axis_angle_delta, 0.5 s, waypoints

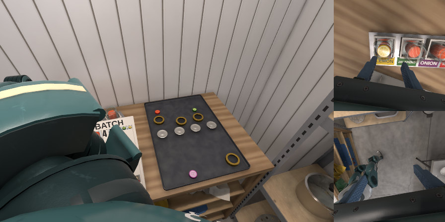R 112 -427 437, 0 0 -100, -34 -94 0, 110. L -6 741 132, 0 0 -100, 97 -24 0, 57. Base. Head 50 42. Camera 83 64 633, 48 57 -67, 77 -64 0

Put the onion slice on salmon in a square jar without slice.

right position: 0.0 0.0 0.0
left position: 15.4 -10.0 4.1; rotation: -0.03 0.11 -0.99 2.4; gripper: 5.0
base: 0.0 0.0 0.0
head: -0.1 0.0
